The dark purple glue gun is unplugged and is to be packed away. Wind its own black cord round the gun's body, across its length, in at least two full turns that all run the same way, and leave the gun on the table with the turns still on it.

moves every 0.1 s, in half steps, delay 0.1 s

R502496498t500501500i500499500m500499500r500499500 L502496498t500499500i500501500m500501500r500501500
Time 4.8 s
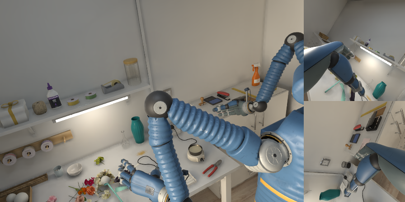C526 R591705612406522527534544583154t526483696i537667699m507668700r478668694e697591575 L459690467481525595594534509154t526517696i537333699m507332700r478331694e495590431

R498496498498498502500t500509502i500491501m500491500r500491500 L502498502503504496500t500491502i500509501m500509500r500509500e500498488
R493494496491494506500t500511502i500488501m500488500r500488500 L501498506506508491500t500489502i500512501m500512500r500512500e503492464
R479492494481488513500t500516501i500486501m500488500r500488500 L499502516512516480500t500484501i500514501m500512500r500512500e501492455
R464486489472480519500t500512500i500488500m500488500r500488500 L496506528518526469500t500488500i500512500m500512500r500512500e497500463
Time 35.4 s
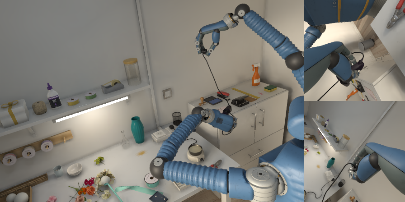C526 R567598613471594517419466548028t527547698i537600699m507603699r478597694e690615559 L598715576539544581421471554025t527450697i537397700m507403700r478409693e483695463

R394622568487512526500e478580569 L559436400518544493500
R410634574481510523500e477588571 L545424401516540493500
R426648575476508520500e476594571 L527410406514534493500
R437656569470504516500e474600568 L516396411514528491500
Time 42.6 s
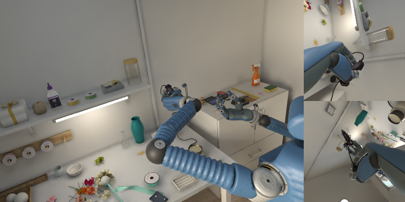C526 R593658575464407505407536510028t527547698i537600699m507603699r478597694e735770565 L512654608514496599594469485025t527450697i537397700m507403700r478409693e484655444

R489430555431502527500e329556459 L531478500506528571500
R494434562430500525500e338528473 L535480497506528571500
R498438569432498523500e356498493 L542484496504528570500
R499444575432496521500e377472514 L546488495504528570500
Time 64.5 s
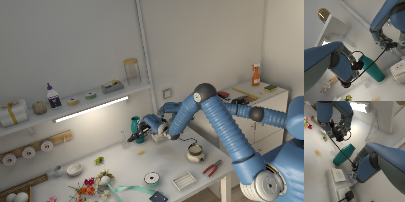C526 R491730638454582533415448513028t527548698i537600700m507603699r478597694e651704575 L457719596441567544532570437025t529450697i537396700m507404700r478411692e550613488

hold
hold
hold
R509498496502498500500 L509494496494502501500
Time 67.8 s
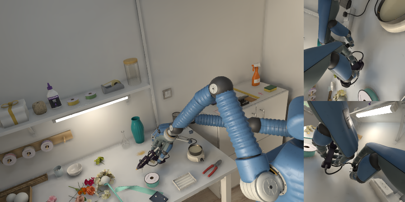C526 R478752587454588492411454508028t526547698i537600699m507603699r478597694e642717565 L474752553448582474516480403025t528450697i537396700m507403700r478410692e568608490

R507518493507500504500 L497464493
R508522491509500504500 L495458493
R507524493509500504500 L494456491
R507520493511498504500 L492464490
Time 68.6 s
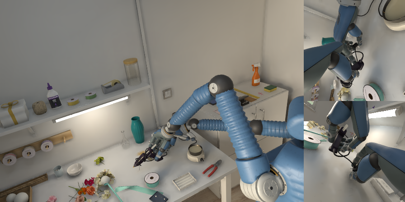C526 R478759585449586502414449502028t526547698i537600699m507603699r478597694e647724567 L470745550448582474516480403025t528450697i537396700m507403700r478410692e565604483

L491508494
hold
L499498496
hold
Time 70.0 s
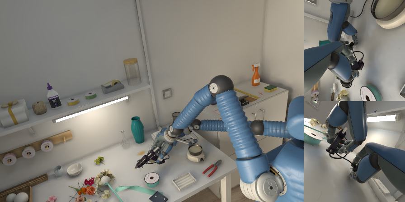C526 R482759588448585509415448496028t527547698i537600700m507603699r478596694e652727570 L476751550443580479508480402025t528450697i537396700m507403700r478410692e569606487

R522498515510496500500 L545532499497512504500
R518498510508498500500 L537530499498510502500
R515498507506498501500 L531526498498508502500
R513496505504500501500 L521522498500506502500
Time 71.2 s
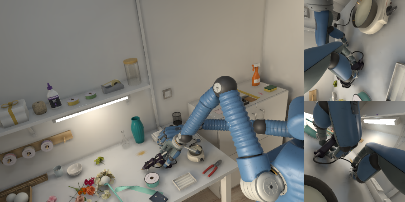C526 R486760592447584515415448491028t526547698i537600700m507603699r478597694e655728572 L485761550439578484499479402025t528450697i537396700m507403700r478410692e573610492

hold
hold
L502502498500500498500t502469490i499522493m500511495r500499500
Lt500484496i500512497m500502498r500493501
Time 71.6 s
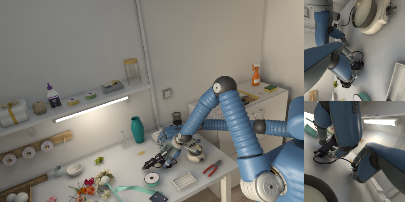C526 R486760592447584515415448490028t526547698i537600700m507603699r478597694e655728572 L485761550439578484499479402025t528450697i537396700m507403700r478410692e573609492

Lt499501500i500500499m500492499r500488501
Lt498507501i500496500m500490500r500485501
L504500499t498508501m500489500r500484501
Lt499508501i500497500m500494500r500486501
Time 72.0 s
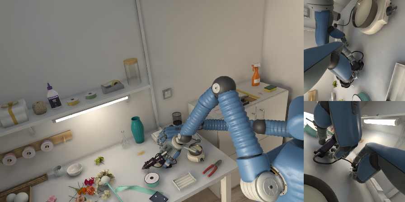C526 R486760592447584515415448490028t526547698i537600700m507603699r478597694e655728572 L485761550440578484499479402036t527456698i537394700m507394699r478396693e572609492

R505494497 Lt500503500m500498500r500490501
Li501498500r500494500
Lt500499500i501498500
Rt502536488i499478492m501488496 Lr500499500
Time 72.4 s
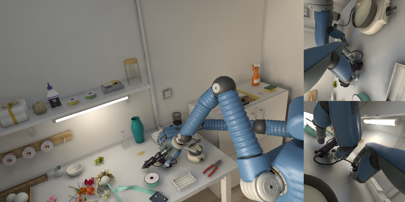C526 R486760592447584515415448490028t526547698i537600700m507603699r478597694e655728572 L485761550440578484498479402041t526459698i537392699m507392699r478386694e572609492

L504496499r499501500
L506492499r499502501
L512486500i500500501r499503500
L518476502r500503500
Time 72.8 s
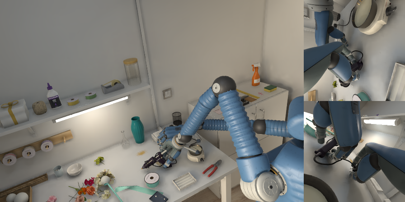C526 R486760592447584515415448490028t527547698i537600699m507603699r478597694e655728572 L486761550440578484498479402042t526459698i537390700m507392699r477389694e572609491

L524464503
L526456501r500501500
L530448502i500502499r500501500
L533440500500500502500i500502499
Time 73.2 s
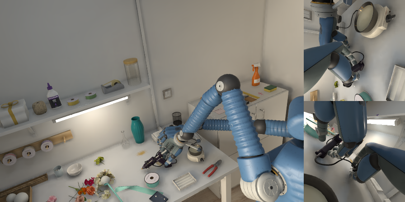C526 R486760592447584515415448490028t527547698i537600699m507603699r478597694e655728572 L489756550440578484498479402041t526459698i537391700m507392699r478391693e576606489

L537430499502502502500i500502499
L539420498503504505500
L537412489502506509500
L533410478504508511500i500499500
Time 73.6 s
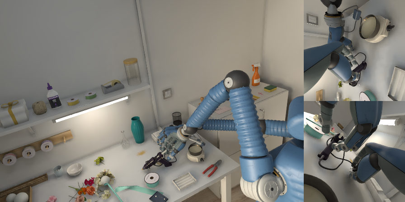C526 R486760592447584515415448490028t527547698i537600699m507603699r478597694e655727572 L495743550437577487497481402040t526459698i537393699m507392699r478391694e586599479

L524414460505510513500
L511424437507510516500
L496436418508512520500
L485450401508514520500
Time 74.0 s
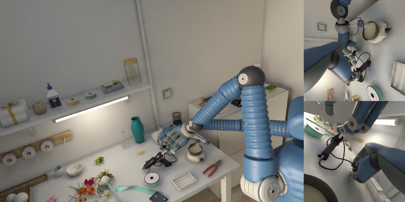C526 R486760592447584515415448490028t527547698i537600699m507603699r478597694e655727572 L498730544431572493493484402041t526459698i537392699m507392699r478391694e594594470

L482462407506512520500
L483474423503508515500
L488484451500504510500
L495492474
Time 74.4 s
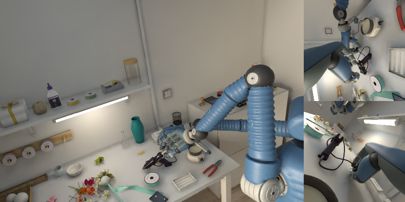C526 R486759592447584515415448490028t527547698i537600699m507603699r478597694e655728572 L494724529423564503486488402041t526459698i537392699m507392699r478392694e598590459

hold
hold
hold
Rt503536488 L502496498
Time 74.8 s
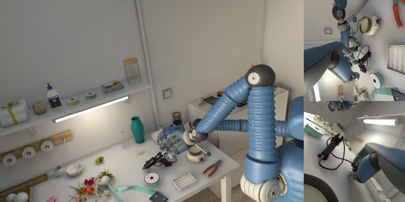C526 R486760592447584515415448490028t527547698i537600699m507603699r478597694e655728572 L494724528423563502487487402041t526459698i537392699m507392699r478392694e598590459

hold
R500496498504500499500
R496494497509498496500
R491494494520498492500
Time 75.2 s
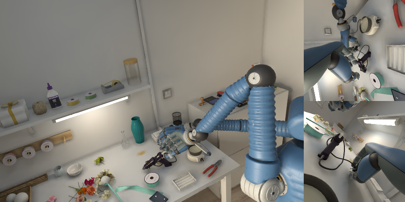C526 R485760592448584517415449489028t527547698i537600700m507603699r478596694e655727572 L494724528422563502487487402041t526459698i537392699m507392699r478392694e599590459

R485492493529496488500
R481494492536496485500
R477492491538496485500
R477494491538496485500 L502496498
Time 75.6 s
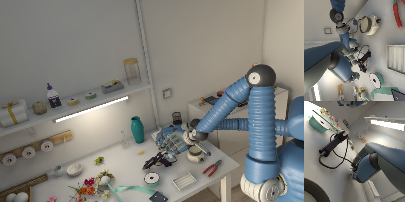C526 R483759592453584528412457480028t527547698i537600700m507603699r478597694e651722571 L494724528422563502487487402041t526459698i537392699m507392699r478392694e599590459

R477496491540496486500
R479498492540494486500
R480502490538494485500
R479504494535496487500
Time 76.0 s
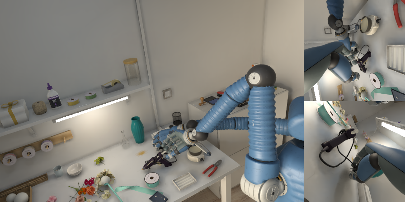C526 R479759592459579546409471470028t527547698i537600700m507603699r478597694e643716567 L494724528422563502487487402041t526459698i537392699m507392699r478392694e599590459

R481508492531496488500
R485510495526496491500
R491512494520496494500
R497510495513498496500
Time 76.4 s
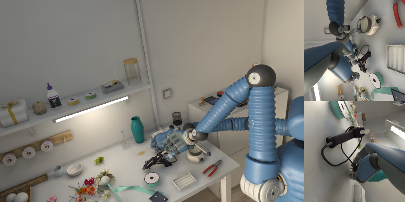C526 R475762592464572559408485463028t527547698i537600699m507603699r478597694e636712561 L494724528422563502487487402041t526459698i537392699m507392699r478392694e599590459

R500506498
hold
R503498496
hold
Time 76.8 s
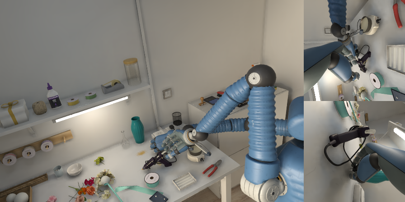C526 R475763592465571561408486463028t527547698i537600699m507603699r478597694e635712560 L494724528422563502487487402041t526459698i537392699m507392699r478392694e599590459

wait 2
Rt502527492i499483495m500491497
Rt501509498i500494498m500497499
Rt500499500i500501500m500501500r500501500
Rt500498500i500502500m500502500r500503500
Rt500497500i500503500m500503500r500504500
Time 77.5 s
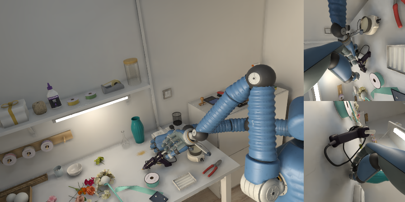C526 R475763592464571561408486462032t527545698i537601700m507604699r478597694e635712560 L494724528423563502487487402041t526459698i537392699m507392699r478392694e599590459

Rt500497500i500504500m500504500r500505500
Rt500491500i500511500m500510500r500514500
Rt500493500m500507500r500513500
Rm500504500
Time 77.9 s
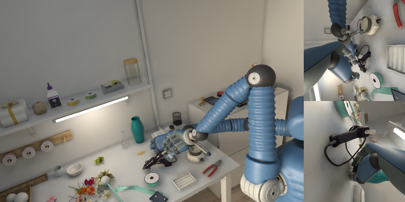C526 R475763592464571561408486462045t527539698i537609700m507611699r478607694e635712560 L494724528423563502487487402041t526459698i537392699m507392699r478392694e599590459

Rt500499500i500502500
hold
hold
Rt500501500
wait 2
R502496498496500499500
R502496500492502500500
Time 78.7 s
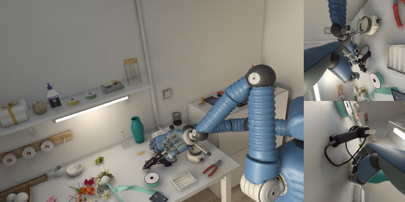C526 R475763592464571561408486462050t527537698i537613700m507613699r478613694e635712560 L494724528423563502487487402041t526459698i537392699m507392699r478392694e599590459

R500494502483504503500
R499492504475508503500
R496492507469508504500
R496492507467510503500t501500500
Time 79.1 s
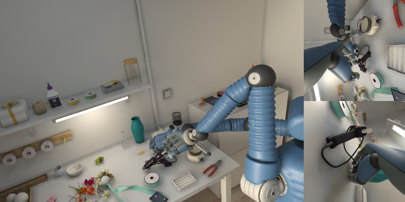C526 R474762592466577554407482467050t525537698i537613700m507613699r478613694e633711558 L494724528422563502487487402041t526459698i537392699m507392699r478392694e599590459

R496494507466510505500
R497496505468510506500
R499498506474508505500t504500500
R500500502483506505500t505501500
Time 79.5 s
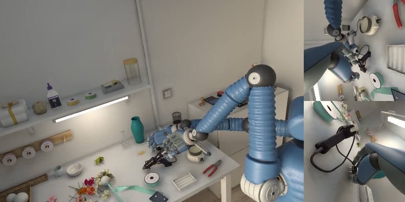C526 R473762593467585540406475476051t523536698i537613700m507613699r478613694e630710554 L494724528422563502487487402041t526459698i537392699m507392699r478392694e599590459

Rt506501500
R503504496495502503500t507501500
R503504496
Rt508501500
